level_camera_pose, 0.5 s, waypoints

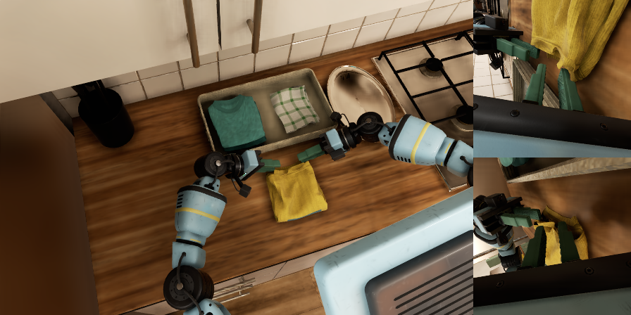R 203 991 462, -85 47 -23, 44 88 17, 18. L 113 991 433, 85 47 22, -47 88 -7, 19. Base. Camera 1944, 0 91 42, 100 -1 0
R551748365415547477544588517018 L528748358585547522453588493019 B500500500

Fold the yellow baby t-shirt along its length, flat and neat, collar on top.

R557726367417553485551585516018 L522727356580553528448585489019
